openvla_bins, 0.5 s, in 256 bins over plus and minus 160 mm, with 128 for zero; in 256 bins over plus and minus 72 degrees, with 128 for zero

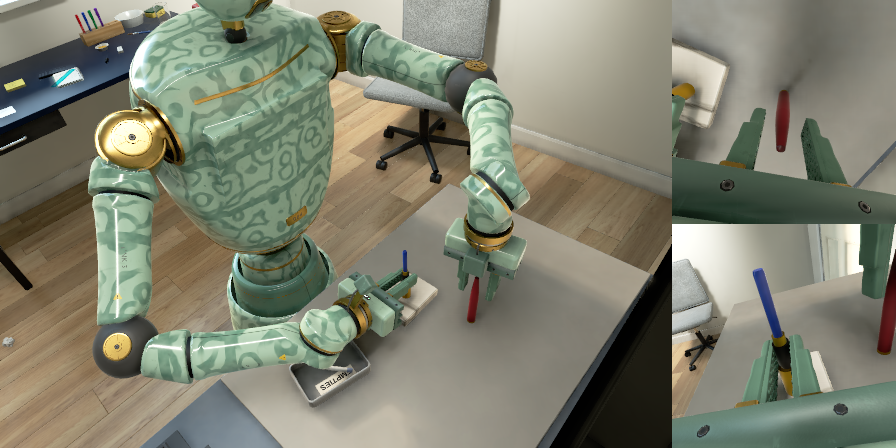R 127 97 853, 73 -40 55, 68 45 -58, 13. L 236 106 787, 9 72 69, 84 32 -45, 36. Base. Camera 741, -11 -72 -68

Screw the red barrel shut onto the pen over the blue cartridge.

128 128 128 128 128 128 19 130 143 142 128 128 128 84 128 128 128
